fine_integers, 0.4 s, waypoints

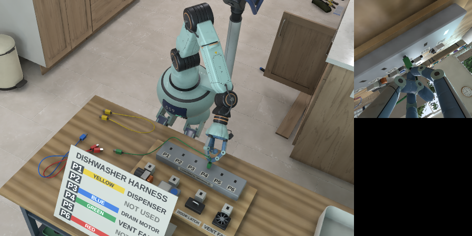R 439 353 106, 77 16 -62, 48 49 73, 10, tips 0 29 103, 6 0 142, -5 -2 140. Base. Camera 1393 563 1333, -64 -25 -72, -45 89 9
43916,35335,10563,11026,20753,7319,1046,0,2853,10256,588,-33,14166,-467,-247,14000,0,0,0

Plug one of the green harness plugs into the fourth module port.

44020,35316,10257,11035,20767,7306,2345,0,2854,10156,-1433,-381,12792,1459,-496,12718,4,13,1
